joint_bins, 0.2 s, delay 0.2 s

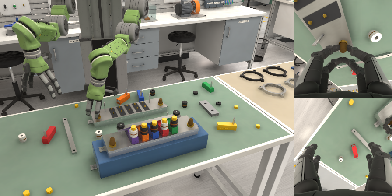R joints 11 -26 80 55 54 -140 -15, 460 -275 164, 0 0 -100, 53 85 0, 126, tips 18 -74 147, 18 74 147, -18 74 147, -18 -74 147. L joints -27 11 36 47 48 -110 -128, 508 -78 57, -4 -22 -98, 98 -19 0, 13, tips 18 14 147, 18 -15 147, -18 -5 145, -18 5 145. Torso joints 783. Base. Camera 1433 -18 680, -84 16 -52, 19 98 0

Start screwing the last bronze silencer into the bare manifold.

128 128 128 128 128 128 128 255 128 128 128 128 128 128 128 128 128 128 128 128 128 137 121 123 132 119 91 0 128 128 128 128 128 128 128 128 128 128 128 128 128 128 128 128
